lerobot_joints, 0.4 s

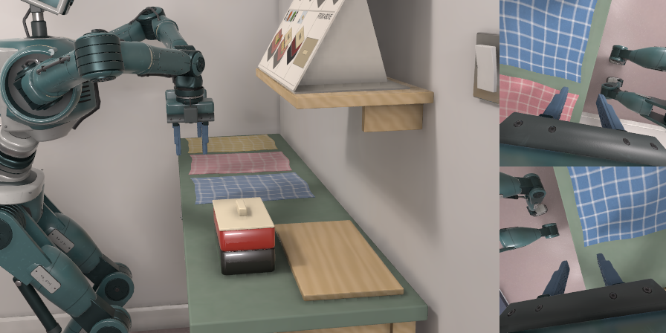R joints 121 60 -118 119 -75 78 -33, 388 -238 940, 0 9 -100, 100 -5 -1, 52. L joints 114 16 -111 103 -68 68 -14, 397 -1 934, -1 -8 -100, -100 5 0, 53. Torso joints 332. Base. Camera 272 -1786 1281, 16 96 -24, 99 -17 -2
{"right_j1.pos": 120.6, "right_j2.pos": 59.9, "right_j3.pos": -118.4, "right_j4.pos": 119.5, "right_j5.pos": -74.6, "right_j6.pos": 77.6, "right_j7.pos": -32.7, "right_grip.pos": 47, "left_j1.pos": 114.2, "left_j2.pos": 16.0, "left_j3.pos": -110.8, "left_j4.pos": 103.3, "left_j5.pos": -68.2, "left_j6.pos": 67.8, "left_j7.pos": -13.6, "left_grip.pos": 48, "t1.pos": 332.2, "forward.pos": 0.0, "left.pos": 0.0, "turn_left.pos": 0.0}

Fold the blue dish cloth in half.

{"right_j1.pos": 114.1, "right_j2.pos": 52.5, "right_j3.pos": -120.0, "right_j4.pos": 107.4, "right_j5.pos": -76.2, "right_j6.pos": 72.6, "right_j7.pos": -37.7, "right_grip.pos": 50, "left_j1.pos": 107.7, "left_j2.pos": 12.3, "left_j3.pos": -112.8, "left_j4.pos": 90.4, "left_j5.pos": -70.2, "left_j6.pos": 67.9, "left_j7.pos": -22.4, "left_grip.pos": 48, "t1.pos": 333.2, "forward.pos": 0.0, "left.pos": 0.0, "turn_left.pos": 0.0}
